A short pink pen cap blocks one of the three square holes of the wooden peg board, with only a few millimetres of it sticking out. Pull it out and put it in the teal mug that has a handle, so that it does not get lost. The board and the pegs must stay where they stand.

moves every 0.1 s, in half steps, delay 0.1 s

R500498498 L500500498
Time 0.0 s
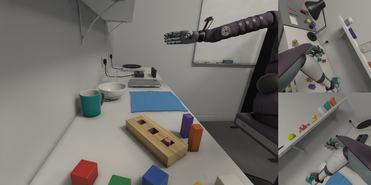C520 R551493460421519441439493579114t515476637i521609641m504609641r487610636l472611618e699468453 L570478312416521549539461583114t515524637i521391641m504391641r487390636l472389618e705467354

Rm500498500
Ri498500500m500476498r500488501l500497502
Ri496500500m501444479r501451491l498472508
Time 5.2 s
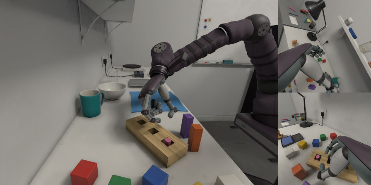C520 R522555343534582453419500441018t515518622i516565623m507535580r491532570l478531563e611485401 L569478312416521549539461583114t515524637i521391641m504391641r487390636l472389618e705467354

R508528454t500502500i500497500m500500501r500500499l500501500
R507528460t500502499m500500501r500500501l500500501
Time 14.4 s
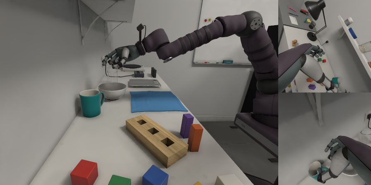C520 R470526404441556442430500571038t515505631i515580631m507535580r491532570l478532562e613480414 L569478312416521550539461583114t515524637i521391641m504391641r487390636l472389618e705467354

hold
hold
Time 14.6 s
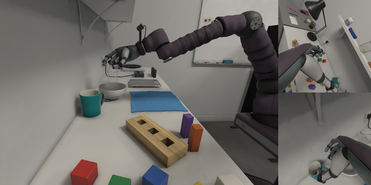C520 R470526404441556442430500572038t515505631i515580631m507535580r491532570l478532562e613480415 L569478312416521549539461583114t515524637i521391641m504391641r487390636l472389618e705467354

hold
hold
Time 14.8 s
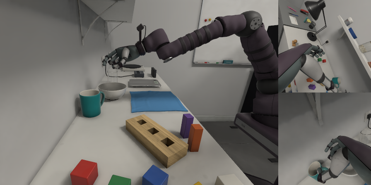C520 R470526404441556442430500572038t515505631i515580631m507535580r491532570l478532562e613480415 L569478312416521549539461583114t515524637i521391641m504391641r487390636l472389618e705467354

hold
hold
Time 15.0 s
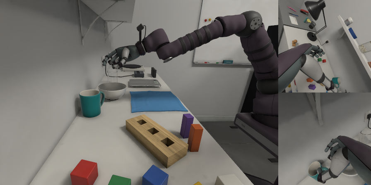C520 R470526404441556442430500572038t515505631i515580631m507535580r491532570l478532562e613480415 L569478312416521549539461583114t515524637i521391641m504391641r487390636l472389618e705467354

hold
hold
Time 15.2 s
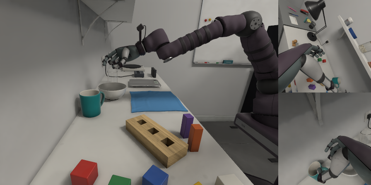C520 R470526404441556442430500572038t515505631i515580631m507535580r491532570l478532562e613480415 L569478312416521549539461583114t515524637i521391641m504391641r487390636l472389618e705467354

hold
